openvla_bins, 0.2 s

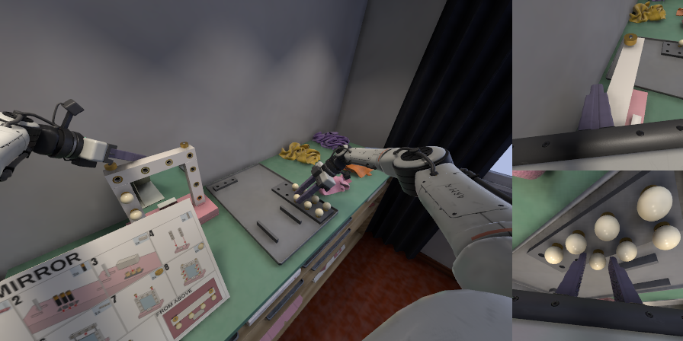R 186 115 776, -57 67 48, -7 54 -84, 42. L -371 -39 570, 30 11 95, 92 21 -32, 0. Base. Head -30 33. Camera 566, 0 -84 -55

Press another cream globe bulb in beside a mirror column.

125 131 131 128 128 128 83 128 128 128 128 128 128 0 128 128 128 128 128
